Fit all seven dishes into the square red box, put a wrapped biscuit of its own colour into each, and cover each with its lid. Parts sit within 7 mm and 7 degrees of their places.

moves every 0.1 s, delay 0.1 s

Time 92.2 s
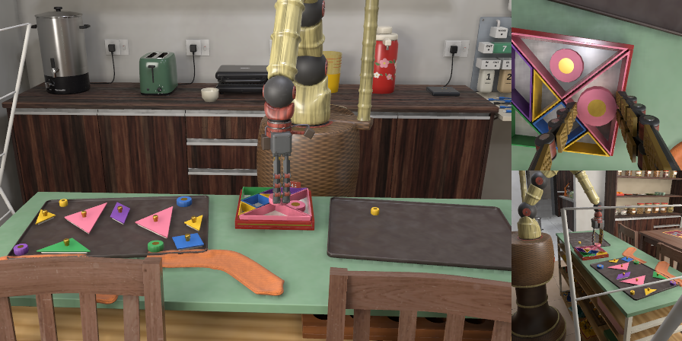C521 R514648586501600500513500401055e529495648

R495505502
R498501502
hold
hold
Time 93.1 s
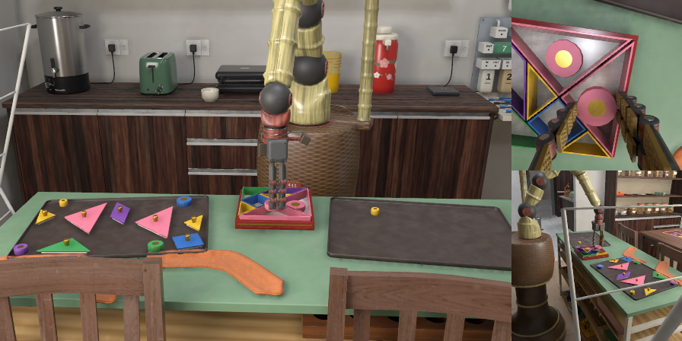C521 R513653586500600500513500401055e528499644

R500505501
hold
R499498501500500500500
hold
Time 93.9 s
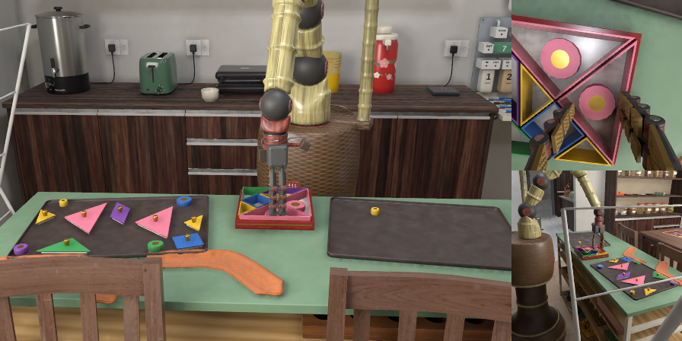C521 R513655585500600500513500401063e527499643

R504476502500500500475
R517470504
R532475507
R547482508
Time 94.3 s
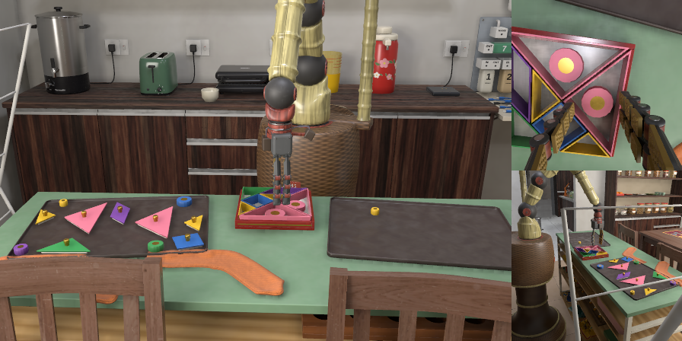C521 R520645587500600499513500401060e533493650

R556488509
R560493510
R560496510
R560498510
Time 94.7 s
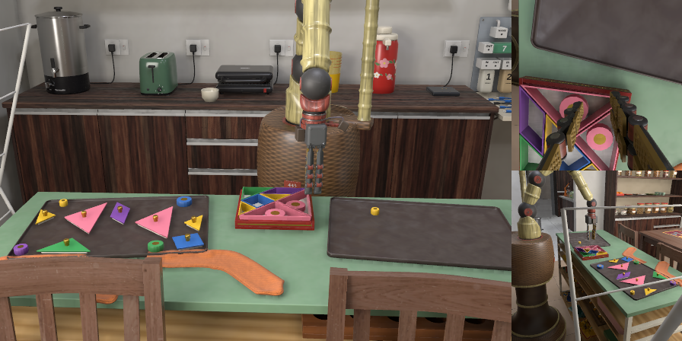C521 R541642590499600500513500401038e542490654

R560499510
R558500510
R555502510
R548503509
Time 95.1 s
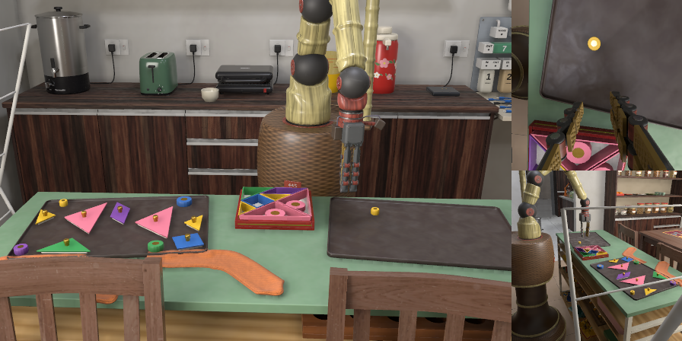C521 R569643594499600500513500401038e556490656

R541504507
R533506506
R526508505
R516509504
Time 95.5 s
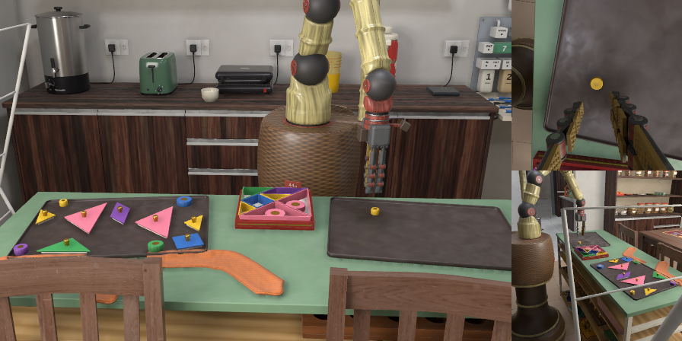C521 R583646596500600500514500401038e564492655

R508508502
R503504501
R501500501
hold
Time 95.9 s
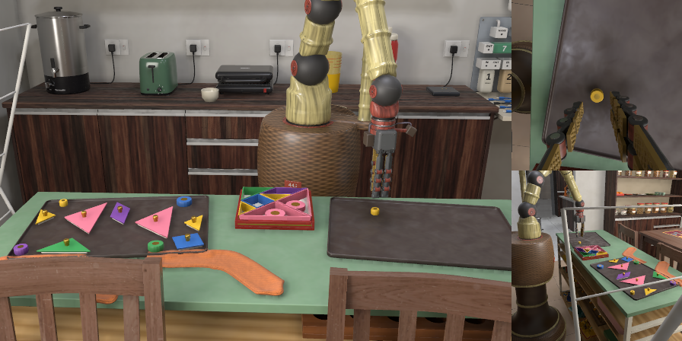C521 R586648597500600500513500401038e566493654

hold
R499508501
R499518501
R499523501
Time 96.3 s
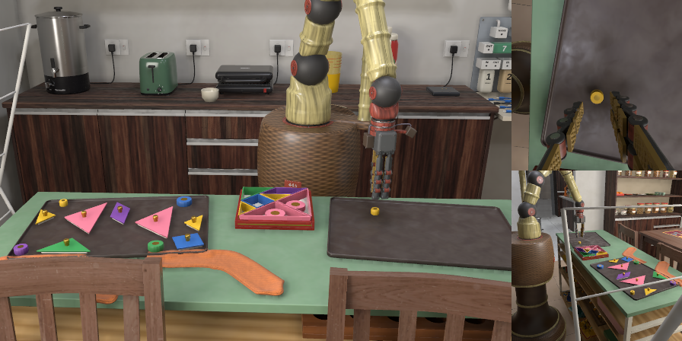C521 R586652597500600500513500401038e566495651

R499522501
R499517501
R499512502499500500482
R499506501
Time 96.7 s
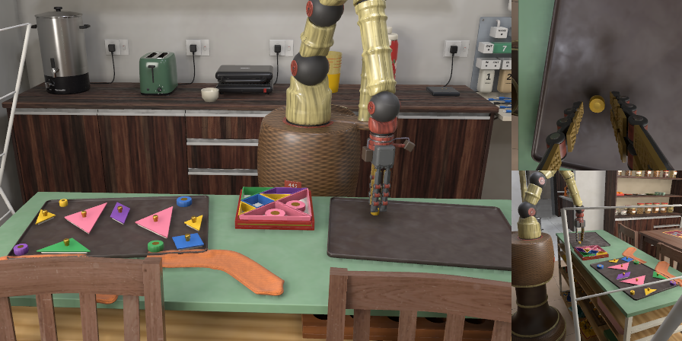C521 R586660596500600500513500401038e568499646

R499503502500500500500
hold
hold
hold
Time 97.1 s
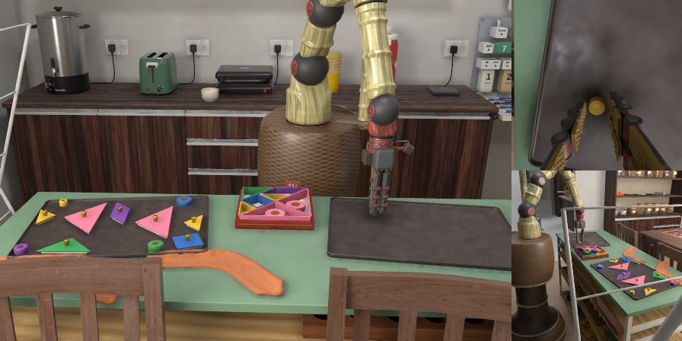C521 R586661596500600500513500401022e568501645

hold
R500498502500500500497
hold
R499498501500500500496
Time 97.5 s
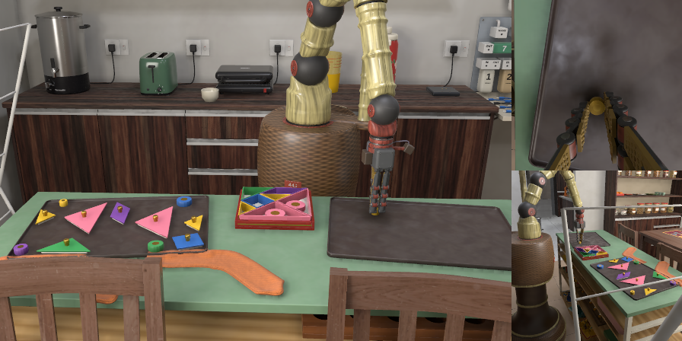C521 R586661597500600500513500401021e568501645

R499498501500500500509
hold
R500497501
R500486501
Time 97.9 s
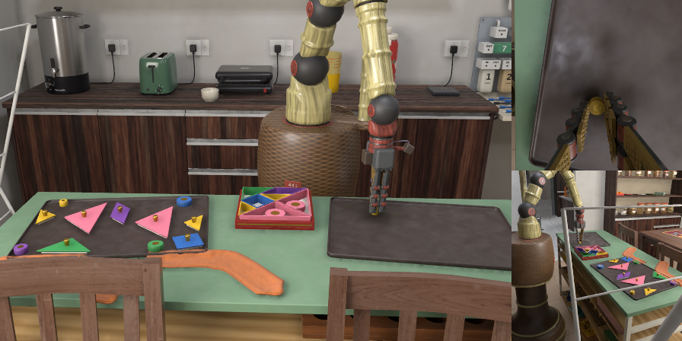C521 R586661597500600500513500401021e568501645

R498474501
R487465503
R474464506
R457470507
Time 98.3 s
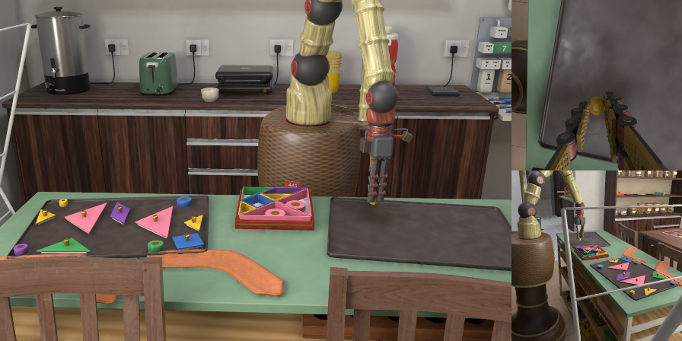C521 R581649598500600500513500401021e563493654

R445480509
R439490511
R438495511500500501500
R437497511
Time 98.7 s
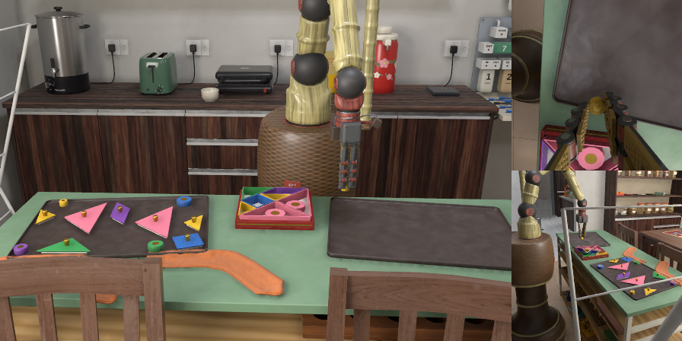C521 R560644601501600500513500401021e553489659

R437498511
R439500511
R443501511
R449503510
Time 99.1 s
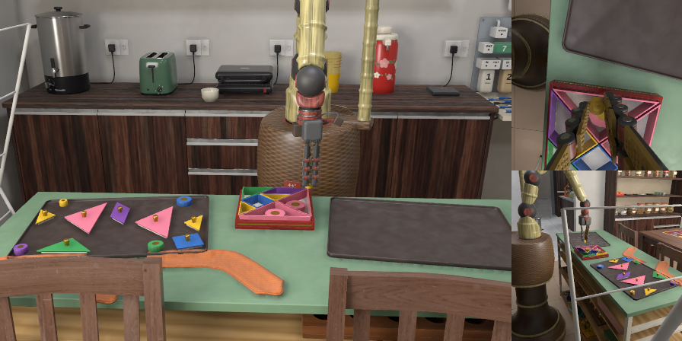C521 R532644605501600500514499401021e538487662

R456505509
R465507507
R472508505
R482509503
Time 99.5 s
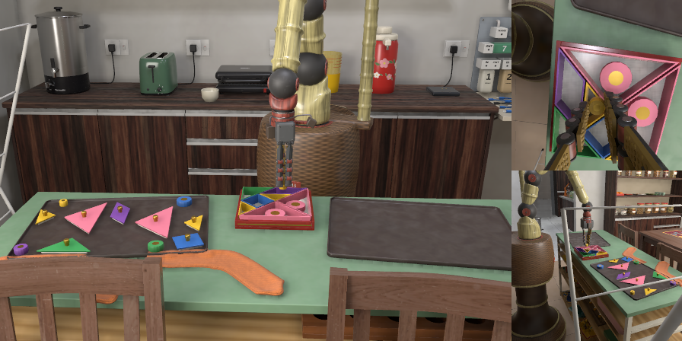C521 R517647608501600500513500401021e531489661

R490509502
R496506502
hold
hold
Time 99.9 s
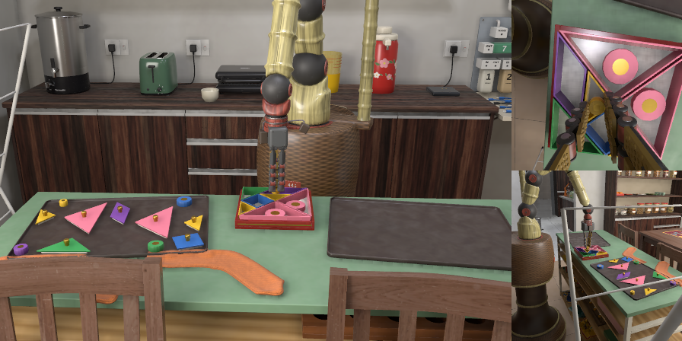C521 R514650608500600500513500401021e529490659

hold
R499504501
R499510501
R499512502
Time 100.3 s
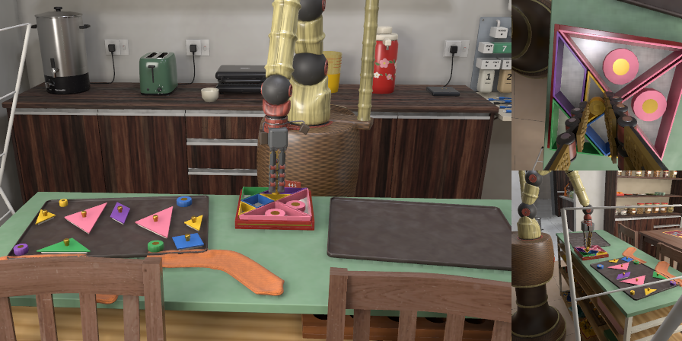C521 R514652608500600500513500401021e528492657

R499510501499500500510
R500505502499500500509
hold
R500498501
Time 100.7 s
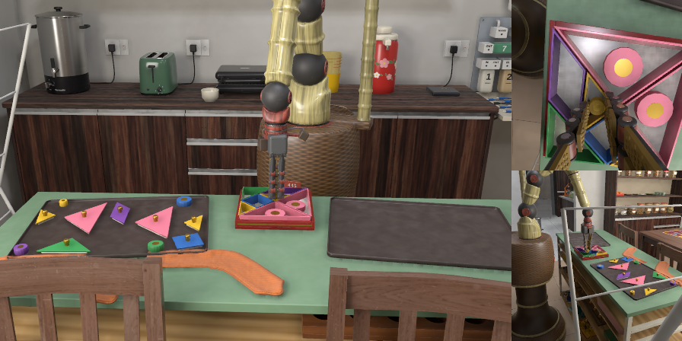C521 R514655608500600500513500401021e528493655

hold
hold
hold
hold
R498486502
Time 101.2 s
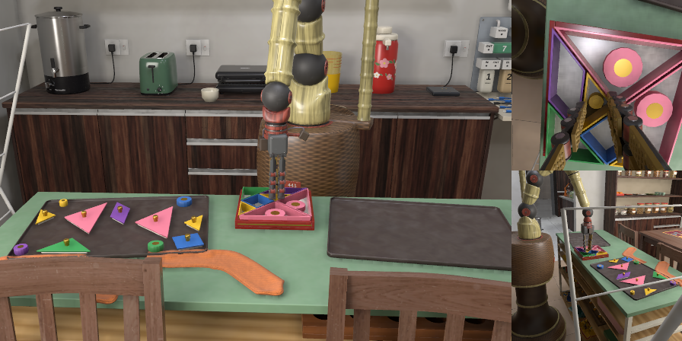C521 R514655608500600499513499401030e528493655

R494474502500500500509
R477469501
R459474501
R443483499
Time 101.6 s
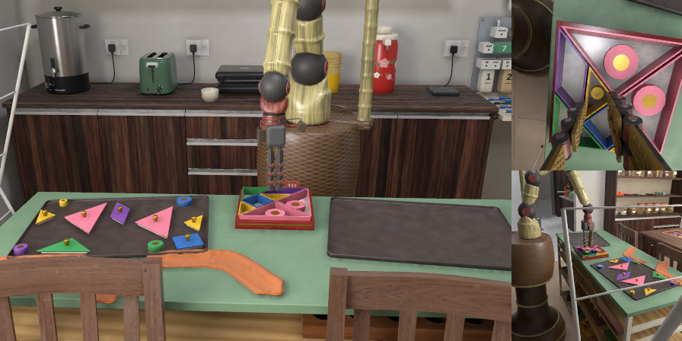C521 R508646608500600499514499401030e526489663

R435490499
R432495500
R432497501
R433499501
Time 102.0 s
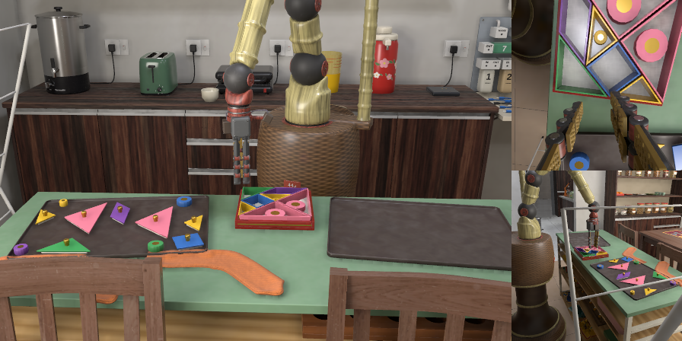C521 R482642608501600499513499401039e513491663

R435499501500500501500
R442499500
R449499500
R459499500
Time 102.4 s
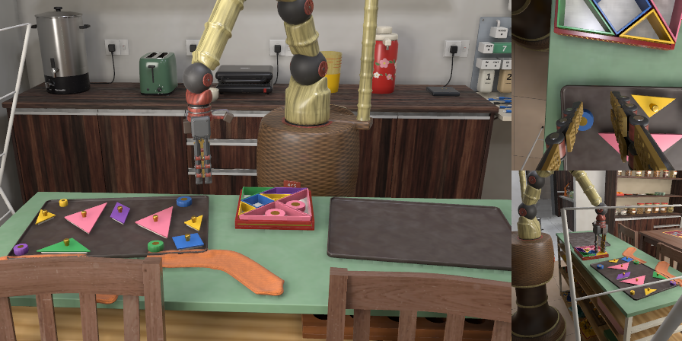C521 R456642607501600499513499401039e501497662

R467499500
R477499500500500501500
R485498501
R493498501
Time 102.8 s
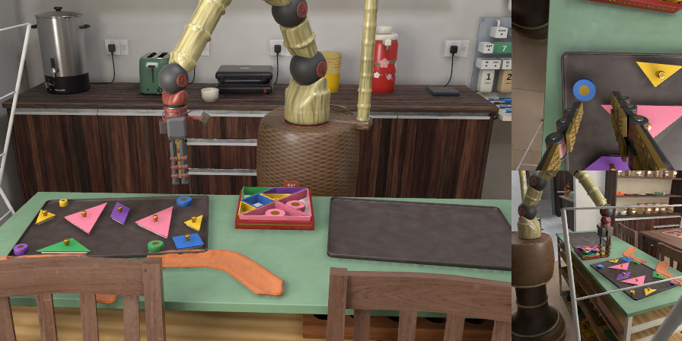C521 R443642607501600500513499401039e495500662

hold
hold
hold
hold
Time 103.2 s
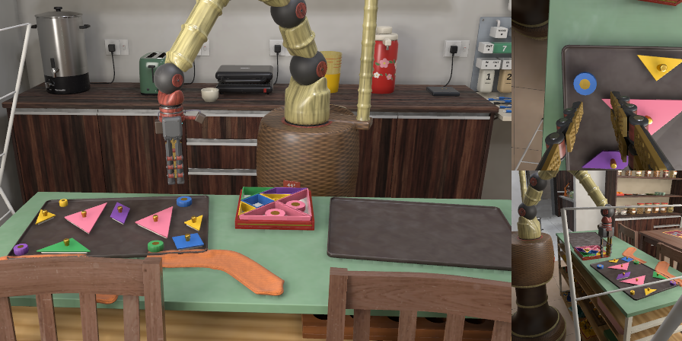C521 R442642607501600500513500401039e494500662

hold
R503499500
hold
hold
hold
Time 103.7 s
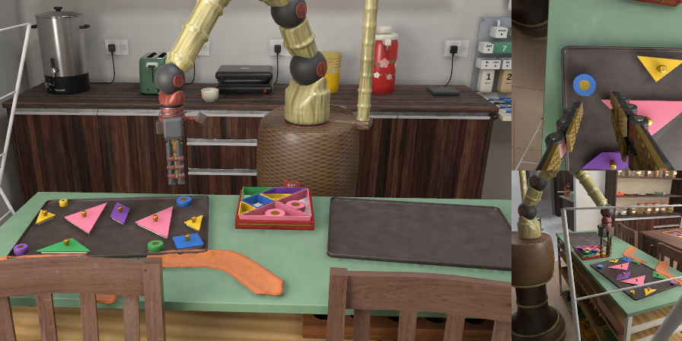C521 R442643607500600500513500401039e495500661

hold
B502495500
B505485500
B509474500
B512464500
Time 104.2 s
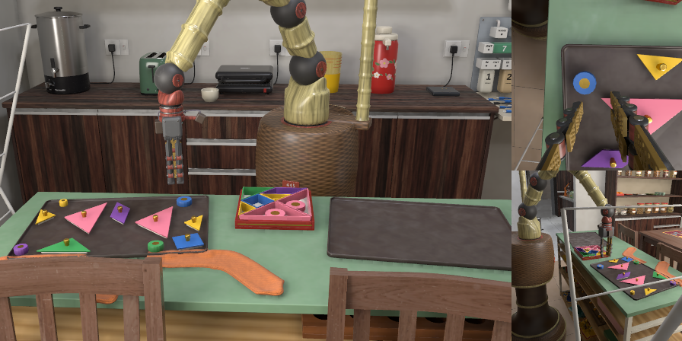C521 R439642607500600500513500401039e489500661

B515455500
B518447499
B520441499
B521437499
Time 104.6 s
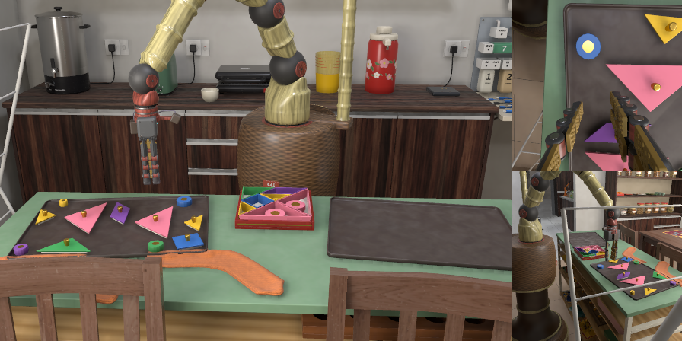C521 R418642608500600500513500401039e467500662

B522434500
B523434500
B522435500
B521438499
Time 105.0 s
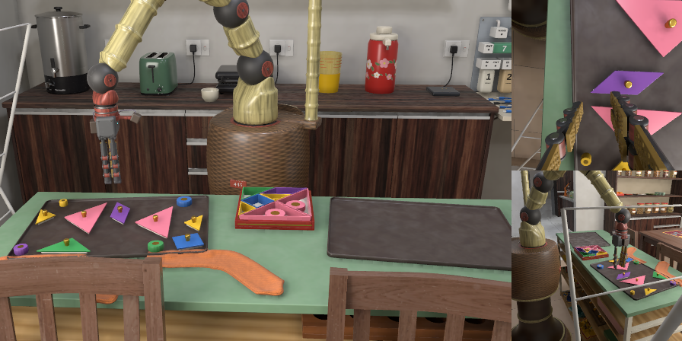C521 R389643609500600500513500401039e438500663

B519444499
B517451499
B514459500
B510468500
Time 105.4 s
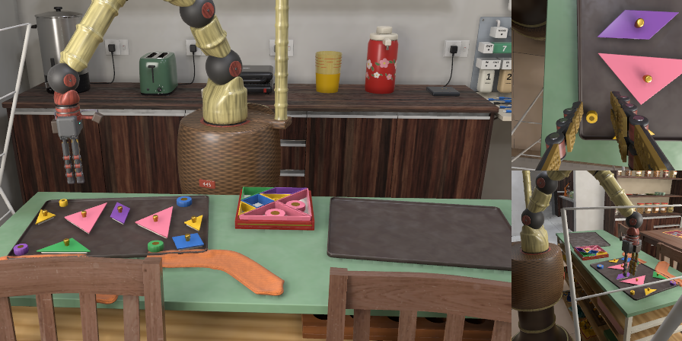C521 R365643610501600500513499401039e416500664

B507479500
B503490500
hold
hold
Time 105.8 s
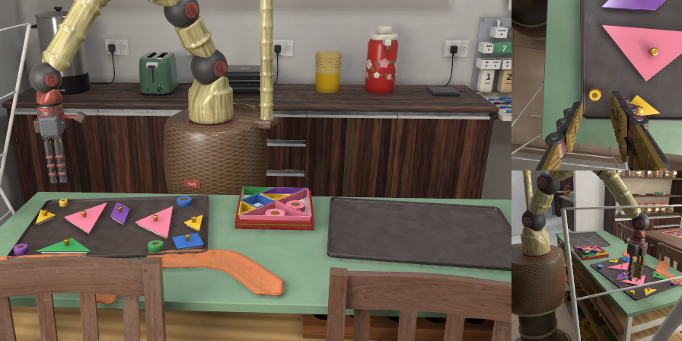C521 R357643611501600500513499401039e410500665

hold
hold
R495508502
R494516503
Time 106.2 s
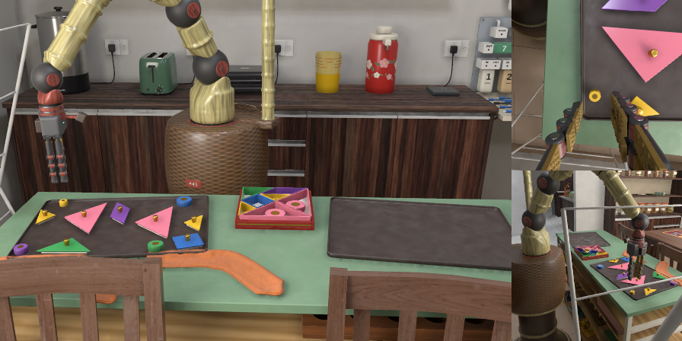C521 R357643611500600500513500401039e409501664

R496524503
R499526502500499500500
R501526501
R501523501
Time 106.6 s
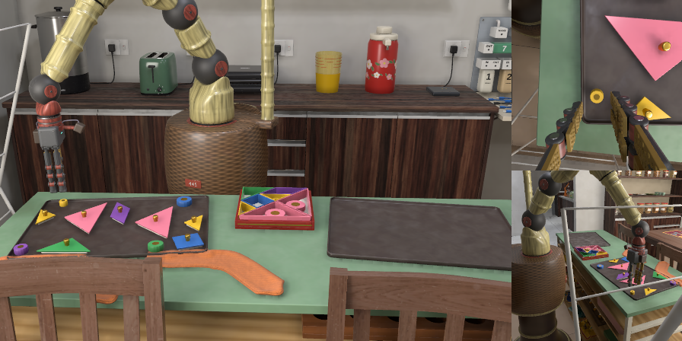C521 R355653611501600500514500401039e404507661

R501518500
R502512501500500501481
R502506500
hold
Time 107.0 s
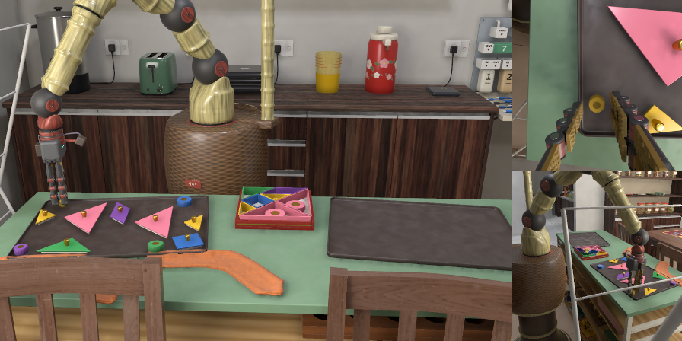C521 R355661611501600500514500401039e402511658

R501499501
hold
hold
hold
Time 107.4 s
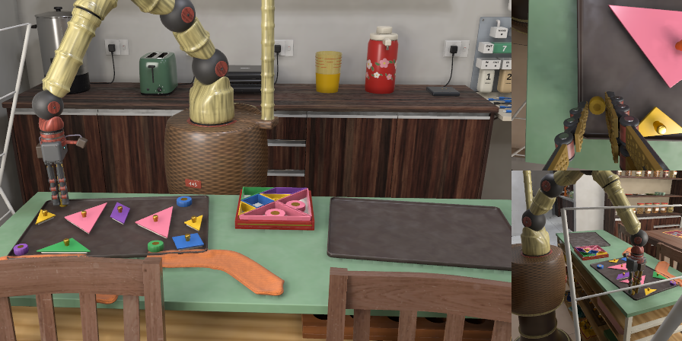C521 R355661611500600500514500401022e402511658

R501498500
R501498500500500500497
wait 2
R501486501
R503473500
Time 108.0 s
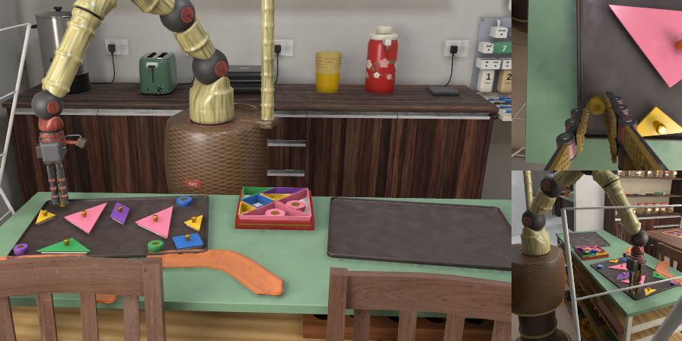C521 R355660611501600500514500401021e403510659

R513463498499500501496
R527464497500500500508
R544471494
R556481491
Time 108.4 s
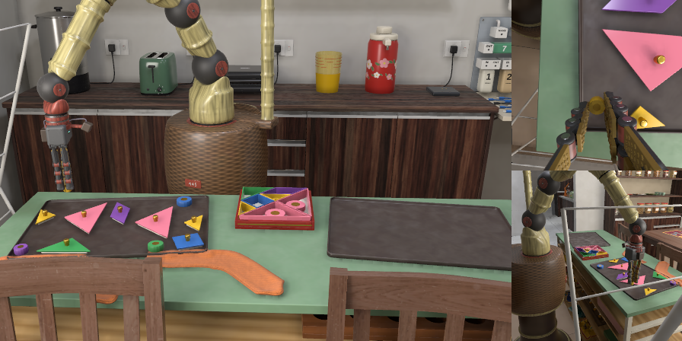C521 R365646610500600500514500401021e413500663

R562490490
R563494490
R564497491
R564498491
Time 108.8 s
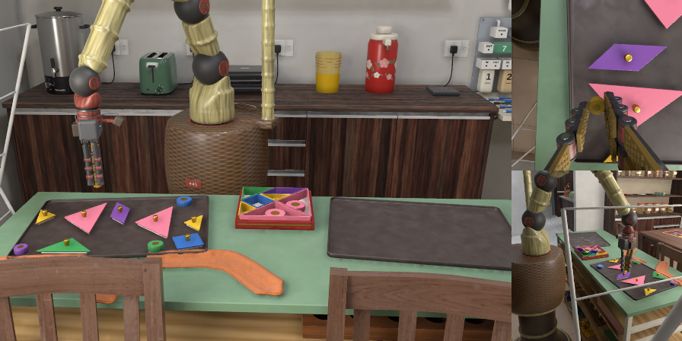C521 R391644606499600500514500401021e427494663

R564499491
R563499490
R563500491
R563499490499500499500
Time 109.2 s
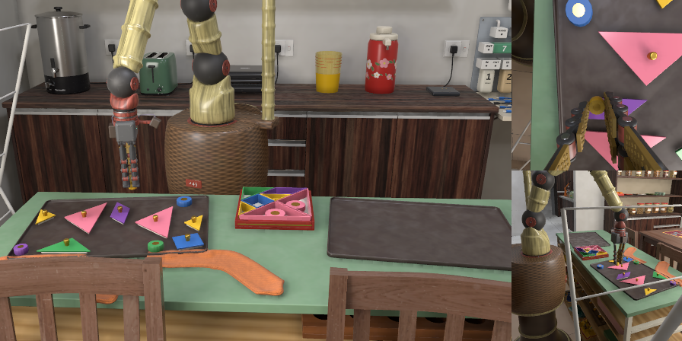C521 R417644601499600500514500401021e440492661

R563499491
R563499490
R563499491500500499500
R562500491
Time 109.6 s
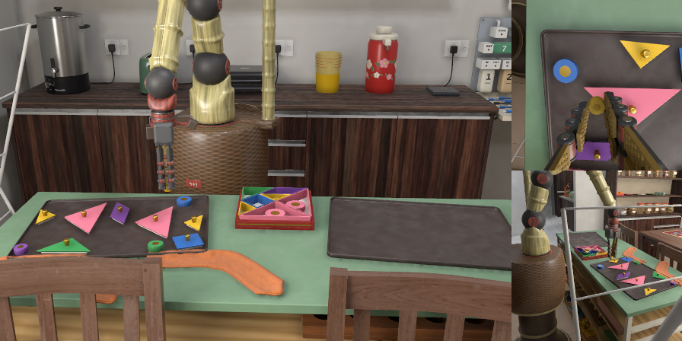C521 R440644598499600500514500401021e449491661

R562499491
R562500491
R560500491
R557501491
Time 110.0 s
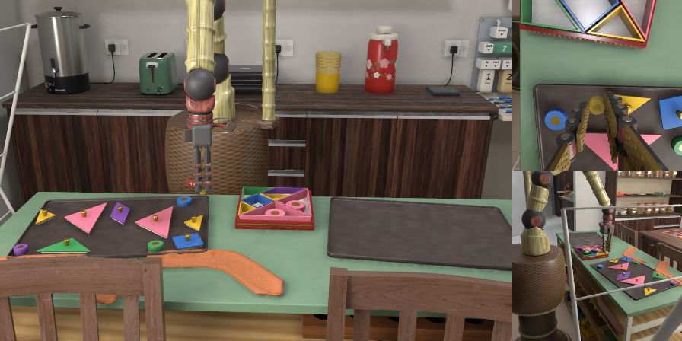C521 R469644593499600500514500401021e465492658

R551503493
R544505494
R535507495
R527508496
